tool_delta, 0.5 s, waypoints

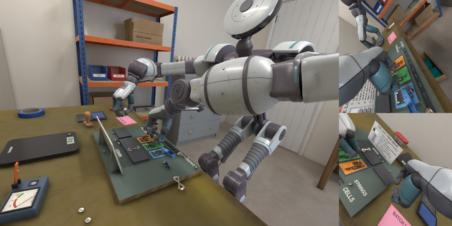R -203 285 771, 0 100 0, -54 0 -84, 3, tips 24 41 133, 27 75 136, 9 54 93. L -40 317 603, -22 97 -13, 62 3 -78, 5, tips 24 -40 133, 27 -77 135, 8 -54 93. Base. Camera 357, 3 31 95, 100 -9 0

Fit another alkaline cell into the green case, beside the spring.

R500500500500500500499t500500500i500500500m499500500 L501500508500500500496t500496500i500503500m500500500
